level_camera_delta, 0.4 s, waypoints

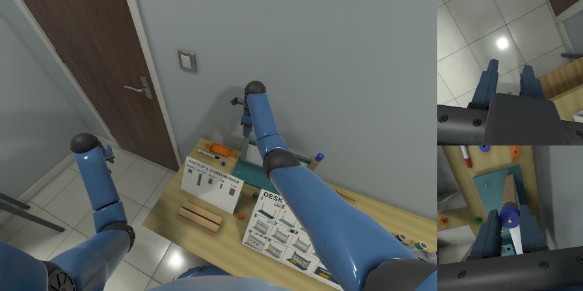R 136 644 596, 0 100 0, 47 0 88, 27. L -489 678 448, -24 92 30, 88 7 47, 32. Base. Head 0 52. Camera 918, 0 78 62, 100 0 0

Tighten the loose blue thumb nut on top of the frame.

R499500500500502500515 L500501500500500500500 B500500500 E500500
